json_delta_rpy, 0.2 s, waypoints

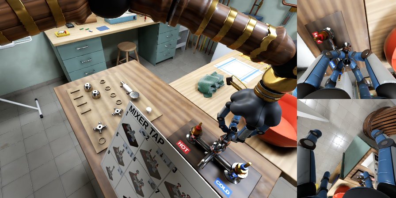R 558 -416 323, 0 0 -100, 0 100 0, 195, tips 0 -110 179, 109 0 179, 0 109 179, -109 0 179. L 836 152 149, 0 0 -100, 76 65 0, 22, tips 0 21 179, 20 0 178, 0 -20 178, -21 1 179. Base. Camera 439 43 569, 32 62 -71, 91 -41 4

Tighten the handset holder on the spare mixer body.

{"right": {"position": {"x": -0.3, "y": 0.0, "z": 0.1}, "middle": {"middle_x": 0.0, "middle_y": -0.1, "middle_z": 0.0}}, "left": {"position": {"x": -0.4, "y": -0.4, "z": 0.0}, "rotation": {"roll": 0.1, "pitch": -0.1, "yaw": -23.5}, "grip": 0.04, "thumb": {"thumb_x": 0.0, "thumb_y": -9.6, "thumb_z": -4.5}, "index": {"index_x": -12.0, "index_y": 0.6, "index_z": -6.2}, "middle": {"middle_x": 0.1, "middle_y": 13.1, "middle_z": -6.5}, "ring": {"ring_x": 13.7, "ring_y": -1.0, "ring_z": -7.1}}, "base": {"forward": -0.1, "left": 0.1, "turn_left": 0.0}}
